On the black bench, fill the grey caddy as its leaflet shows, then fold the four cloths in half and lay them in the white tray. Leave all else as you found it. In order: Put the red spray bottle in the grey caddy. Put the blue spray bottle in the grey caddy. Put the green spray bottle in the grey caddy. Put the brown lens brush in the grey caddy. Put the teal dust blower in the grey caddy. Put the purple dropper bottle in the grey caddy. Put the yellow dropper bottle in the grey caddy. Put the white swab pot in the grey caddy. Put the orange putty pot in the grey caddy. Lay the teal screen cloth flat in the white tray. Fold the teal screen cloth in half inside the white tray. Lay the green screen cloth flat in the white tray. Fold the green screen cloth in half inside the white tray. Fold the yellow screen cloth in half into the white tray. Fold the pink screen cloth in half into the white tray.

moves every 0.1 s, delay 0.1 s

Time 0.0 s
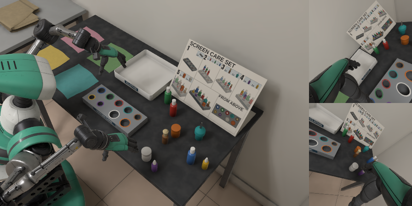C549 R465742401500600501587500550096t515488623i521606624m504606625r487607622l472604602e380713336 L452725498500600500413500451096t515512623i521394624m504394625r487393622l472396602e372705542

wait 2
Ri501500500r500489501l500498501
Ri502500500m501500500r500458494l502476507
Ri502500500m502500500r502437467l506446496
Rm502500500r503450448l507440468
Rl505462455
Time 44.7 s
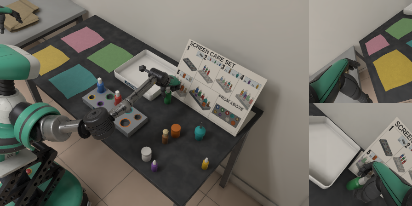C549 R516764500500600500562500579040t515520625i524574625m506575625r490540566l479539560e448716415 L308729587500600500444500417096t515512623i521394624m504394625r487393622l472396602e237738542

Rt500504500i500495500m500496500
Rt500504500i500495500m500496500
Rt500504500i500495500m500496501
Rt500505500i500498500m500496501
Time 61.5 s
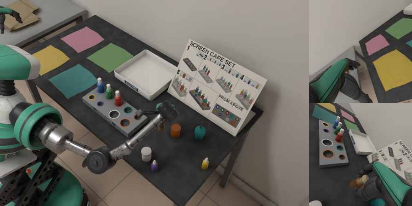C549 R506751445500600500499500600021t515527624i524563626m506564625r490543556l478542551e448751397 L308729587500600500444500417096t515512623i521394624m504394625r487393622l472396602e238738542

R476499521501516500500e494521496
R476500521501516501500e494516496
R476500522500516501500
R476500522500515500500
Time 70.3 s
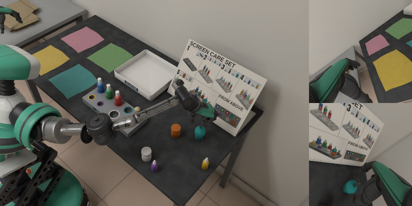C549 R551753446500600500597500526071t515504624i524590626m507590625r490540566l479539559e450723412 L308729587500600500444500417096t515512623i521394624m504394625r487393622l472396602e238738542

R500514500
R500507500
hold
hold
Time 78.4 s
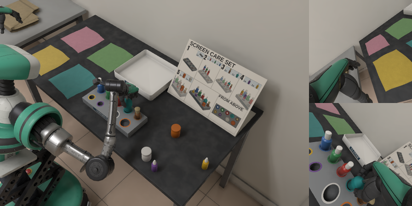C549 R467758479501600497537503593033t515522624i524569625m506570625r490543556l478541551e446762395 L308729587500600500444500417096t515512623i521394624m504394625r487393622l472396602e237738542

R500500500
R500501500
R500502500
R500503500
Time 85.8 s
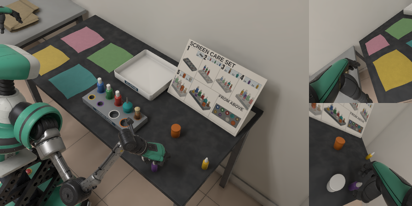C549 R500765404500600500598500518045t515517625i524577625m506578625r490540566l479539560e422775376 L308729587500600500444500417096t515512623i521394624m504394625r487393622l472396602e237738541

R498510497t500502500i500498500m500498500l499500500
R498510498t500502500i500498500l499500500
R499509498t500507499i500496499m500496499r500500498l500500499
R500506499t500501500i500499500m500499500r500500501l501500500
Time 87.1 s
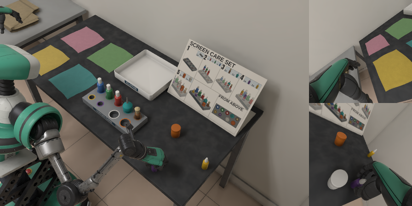C549 R500771403500600499598500518027t515525625i524567626m506568626r490540566l479539559e418778375 L308729587500600500444500417096t515512623i521394624m504394625r487393622l472396602e237738541

Ri500493500m500494500
Rt500500499i500498499m500494499
Rt500505499i499496499m500498499
Rt501512497i499495498m500497498r500500498l500500499
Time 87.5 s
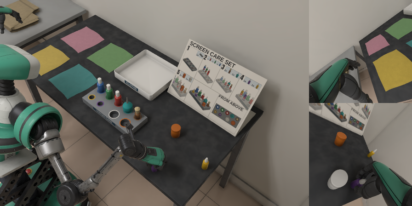C549 R500771403500600499598500518019t515527625i524561626m506562626r490540566l479539559e418778375 L308729587500600500444500417096t515512623i521394624m504394625r487393622l472396602e237738541

Rt501517496i499493498m500496498r500500497l500500497
Rl501500497
Ri498492498m500494498r500500497
Rr500500497l501501498
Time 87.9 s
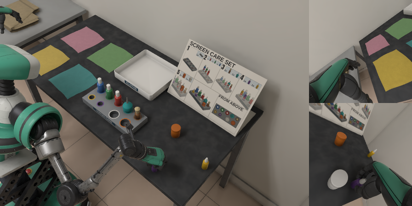C549 R500771403500600499598500518017t515529625i524561626m506563625r490540564l479539557e418778375 L308729587500600500444500417096t515512623i521394624m504394625r487393622l472396602e237738541

Rm500493497l500500498
Ri499492497r500500497l500500498
R500499500t502516495l500500498
R500494500i499492497r500501497l500501498
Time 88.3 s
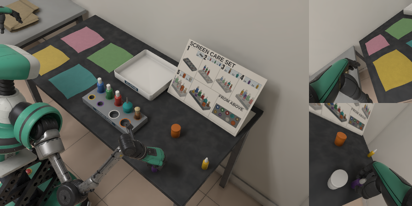C549 R500771403500600499598500518017t515529625i524561626m507563625r490540560l479539554e418778375 L308729587500600500444500417096t515512623i521394624m504394625r487393622l472396602e237738541

R500487500m499493497l500501498
R499480500e509487499
R499474499r499501499l500501499
R499472499
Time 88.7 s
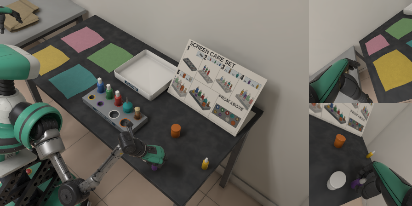C549 R500766403500600500598500518017t515530625i524561626m506563625r490541557l479540552e421775375 L308729587500600500444500417096t515512623i521394624m504394625r487393622l472396602e237738542

R500471500
R500472500t503516495i498491497r500502499l500501499e512481501
R499473502e508479498
R495477507500499500500e505481497
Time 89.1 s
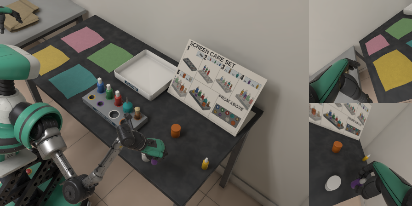C549 R500755403500600500598500518017t515530624i524561626m506563625r490541557l478541551e426769376 L308729587500600500444500417096t515512623i521394624m504394625r487393622l472396602e237738542

R490481514500497500500e505488500
R483488524500494500500e504496502
R477493533500492500500e503499502
R473498537500490500500e502501502
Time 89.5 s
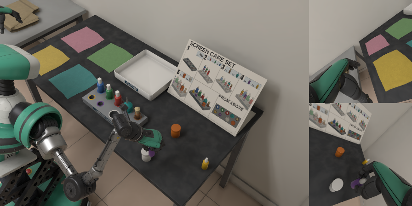C549 R496746409500600500598500522017t516530624i524561626m506562625r490543556l478542551e428763376 L308729587500600500444500417096t515512623i521394624m504394625r487393622l472396602e237738541

R473498539500490500500e503499502
R473498539500490501500
R473499539500490501500
R473498539501490500500
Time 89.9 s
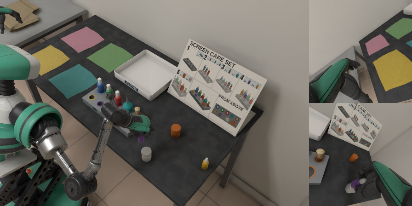C549 R486745423501600499594500534017t516530624i524561626m506562625r490543556l478542551e430763376 L308729587500600500444500417096t515512623i521394624m504394625r487393622l472396602e237738542

R473498539501490500500
R474498539500490501500
R474498539500491501500
R473498539501491500500
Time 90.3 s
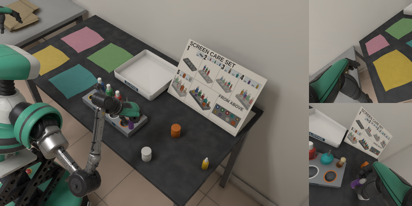C549 R473744442500600499587500549017t516530624i524561626m506562625r490543556l478542551e434760379 L308729587500600500444500417096t515512623i521394624m504394625r487393622l472396602e238738542

R473498538501491500500
R474499536500493500500
R476499533
R478500527501505500500
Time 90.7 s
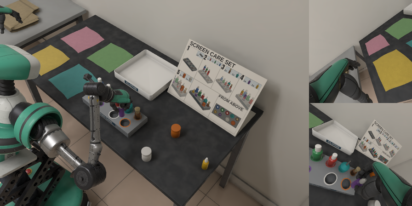C549 R462744458501600499581500559017t516530624i524561626m506562625r490543556l478542551e439754384 L308729587500600500444500417096t515512623i521394624m504394625r487393622l472396602e237738542

R480501522501512500500
R481501519501516500500
R481500518501515500500
R486500514500511500500t501516495
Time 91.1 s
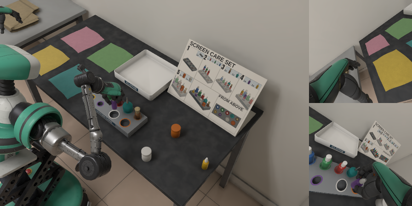C549 R454744468500600500587500550017t516530624i524561626m506562625r490543556l478542551e444746390 L308729587500600500444500417096t515512623i521394624m504394625r487393622l472396602e237738542

R491501508500507500500
R494501506500505500500
R494500507500504501500
R493500508500504501500e502489507
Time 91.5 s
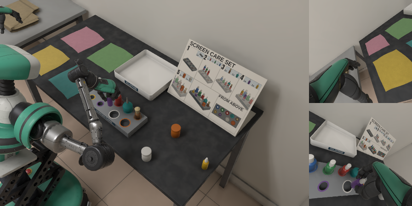C549 R448745473501600500593500536017t515530624i524561626m506562625r490543556l478542551e447740395 L308729587500600500444500417096t515512623i521394624m504394625r487393622l472396602e237738542

R494500506500505500500e500488505
R492499506500508499500e497477501
R487500511500512500500
R483500517501516500500
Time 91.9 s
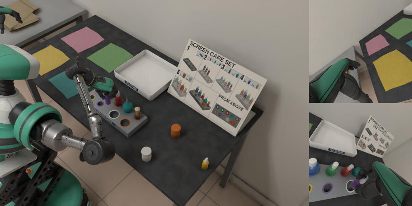C549 R445745476500600500596500529017t515530624i524561626m506562625r490543556l478542551e448734398 L308729587500600500444500417096t515512623i521394624m504394625r487393622l472396602e237738542

R481501519500516500500
R481502519500515500500e489453523
R482504518500516500500e485453522
R485505514501514500500e484461519
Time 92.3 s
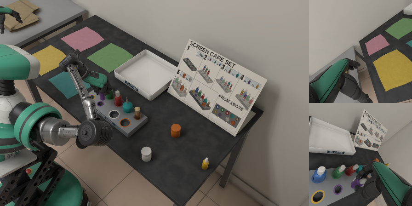C549 R437746484500600499600500507017t515530624i524561626m506562625r490543556l478542551e445715406 L308729587500600500444500417096t515512623i521394624m504394625r487393622l472396602e237738542

R489509510501509500500e486473513
R494513506501504500500e488483507
R497516503e491489502
R499517501500500500500e493492500
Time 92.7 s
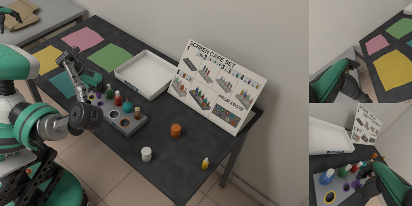C549 R432750489500600500600500492017t515530624i524561626m506562625r490543556l478542551e438702412 L308729587500600500444500417096t515512623i521394624m504394625r487393622l472396602e237738542

R500518500e495494500
R500518500
R500514500
R500509500
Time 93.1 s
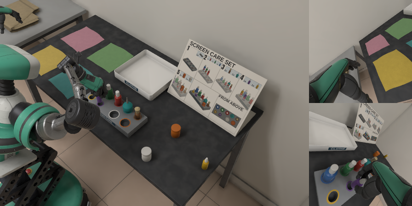C549 R432758489500600500600500492017t515530624i524561626m506562625r490543556l478542551e437699412 L308729587500600500444500417096t515512623i521394624m504394625r487393622l472396602e237738542

hold
hold
hold
R500500499
R500501499501500500500
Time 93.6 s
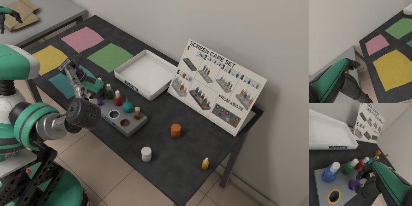C549 R432760489500600500600500492017t515530624i524561626m506562625r490543556l478542551e437700413 L308729587500600500444500417096t515512623i521394624m504394625r487393622l472396602e237738542

R500502500502500499500
R499503500
R499502500501500499500
R500502500
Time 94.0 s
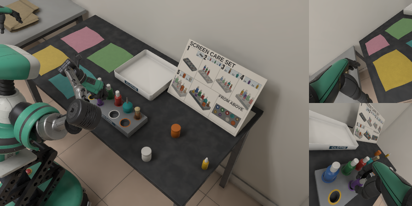C549 R432761489501600502600499492017t515530624i524561626m506562625r490543556l478542551e437700412 L308729587500600500444500417096t515512623i521394624m504394625r487393622l472396602e237738542

hold
hold
hold
R499500499
hold
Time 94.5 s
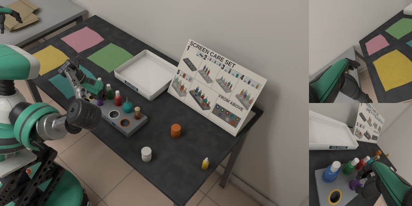C549 R432762489501600502600499492017t515530624i524561626m506562625r490543556l478542551e437700412 L308729587500600500444500417096t515512623i521394624m504394625r487393622l472396602e237738542

R500502500
R500503500
R500505500
R500505500
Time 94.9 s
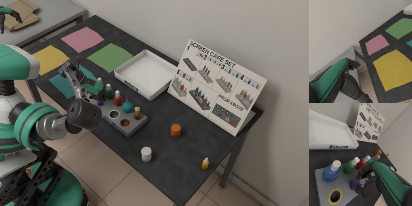C549 R432763489501600502600499492017t515530624i524561626m506562625r490543556l478542551e437700412 L308729587500600500444500417096t515512623i521394624m504394625r487393622l472396602e237738542

R500506500
R500506499t503516496
R500507499
R500507500
